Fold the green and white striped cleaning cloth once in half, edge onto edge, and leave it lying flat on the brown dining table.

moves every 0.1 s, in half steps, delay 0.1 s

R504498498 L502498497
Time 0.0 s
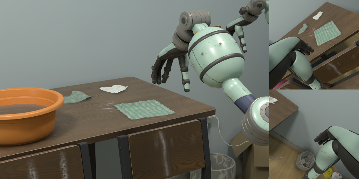C515 R600581697500600500447501585096t515488623i521606624m504606625r487607622e689565675 L528581565499600500553500415096t515512623i521394624m504394625r487393622e576586492

Lm500502500
Li498500500m500519499r500511501
Li496500500m500544485r500542494
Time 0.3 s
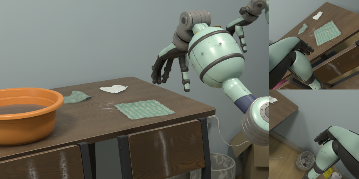C515 R600581697501600500447501584096t515488623i521606624m504606625r487607622e689565675 L528581565499600500553500415096t515512623i521394624m504394625r487393622e576586492

Li495500500m501554462r502563467
Lm502539457r503549448
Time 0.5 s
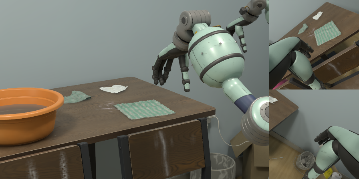C515 R600581697501600499447501584096t515488623i521606624m504606625r487607622e689566675 L528581565499600500553500415091t515512623i519394624m504418622r487412622e576586492

Li498500500m502516470r502521457
Lm501504488r501502478
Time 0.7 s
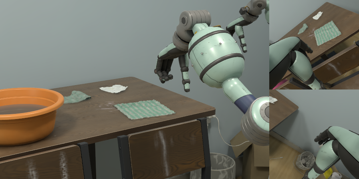C515 R600581697501600499447501584096t515488623i521606624m504606625r487607622e689566675 L528581565499600500553500415073t515512623i516396624m505453590r489458589e576586492

Lm500501494r500500492
L501500498i500501500m500500496
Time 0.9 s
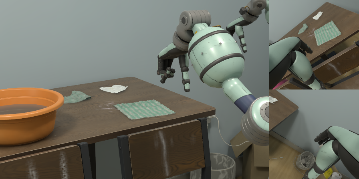C515 R600581697501600499447501584096t515488623i521606624m504606625r487607622e689566675 L528581565499600500553500415072t515512623i515395624m506456579r490460569e576586492

L498504513t500497501i500504501r500500499
L493512536500504500500t500493501i500506501
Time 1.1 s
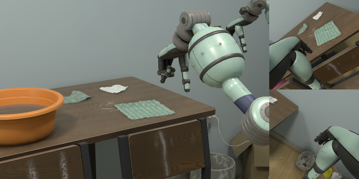C515 R600581697501600499447501584096t515488623i521606624m504606625r487607622e689566675 L528581565499600500553500415072t515512623i515395624m506457576r490460566e576586492

L486522560500506500500t500490501i500508501
L481530581500506500500t500489500i500510500
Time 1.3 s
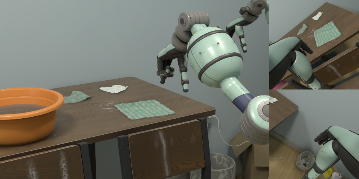C515 R600581697501600500447501584096t515488623i521606624m504606625r487607622e689566675 L527583569499600500552500415066t515509624i515399625m506456575r490460566e575585493

L481536593500508500500t500490500i500510500
L481540596500508500500t500490500i500510500
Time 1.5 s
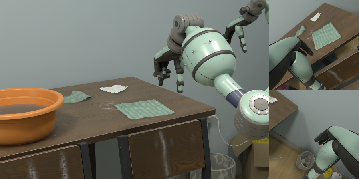C515 R600581697501600500447501584096t515488623i521606624m504606625r487607622e689566675 L525586578500600499550500414056t515501624i515406625m506456575r490460566e571582495

L482542587501508498500t500490500i500510500
L486540575501506498500t500494500i500506500
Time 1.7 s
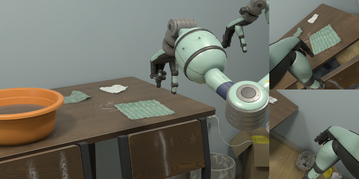C515 R600581697501600500447501584096t515488623i521606624m504606625r487607622e689566675 L522590588500600498548499412046t515495624i515412625m506456575r490460566e565577498

L486538568503506499500t500495500i500505500
L485538565502506501500t500496500
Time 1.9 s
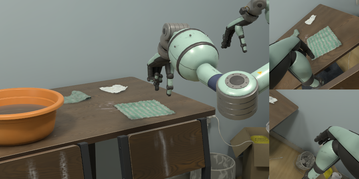C515 R600581697501600500447501584096t515488623i521606624m504606625r487607622e689566675 L521594597501600498545498411038t515490624i516418625m506456575r490460566e561572502

L483540568502506501500t500493500i500508500m500500499r500500499
L485542569502506501500t500501500i500501500
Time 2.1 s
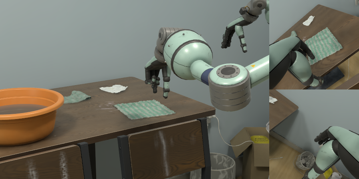C515 R600581697500600500447501584096t515488623i521606624m504606625r487607622e689566675 L519599604501600498544498410035t515488624i516420625m506456575r490460566e557569506

L487548569502508501500t500499500i500502500
L491544557500506500500t500501500i500497500
